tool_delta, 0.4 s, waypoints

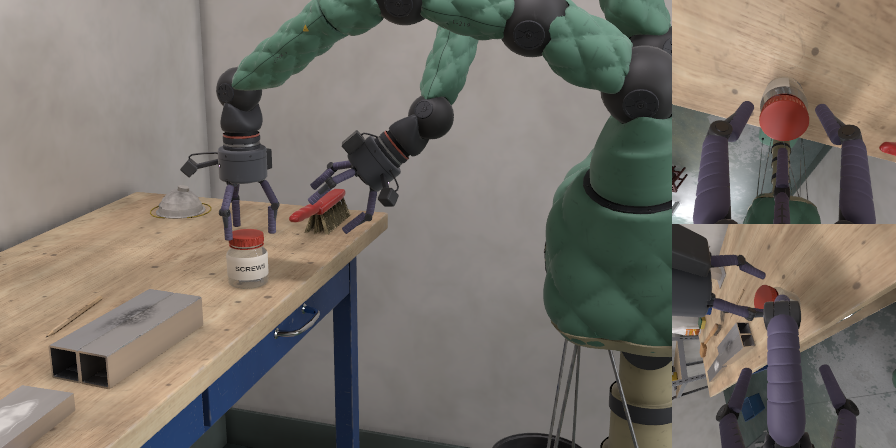R -34 442 1599, -77 64 1, 33 39 86, 102. L -168 480 1602, 0 100 0, -43 0 90, 78. Camera 580, -1 28 96, 100 2 0

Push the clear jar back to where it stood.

R500500499500500500500 L462463426481520500500
